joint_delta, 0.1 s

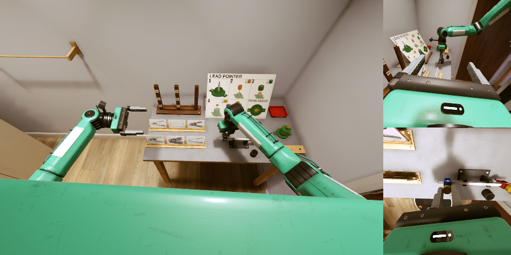R joints 31 19 -46 73 34 -86 20, 594 -167 119, -1 0 -100, 25 -97 0, 21. L joints 9 40 -16 86 128 -75 83, 521 248 329, 8 -99 -7, -100 -8 -6, 110. Torso joints 884. Base. Camera 125 5 911, 54 3 -84, 6 -100 0

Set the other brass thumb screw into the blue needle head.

R499499500494499505497479 B500500500
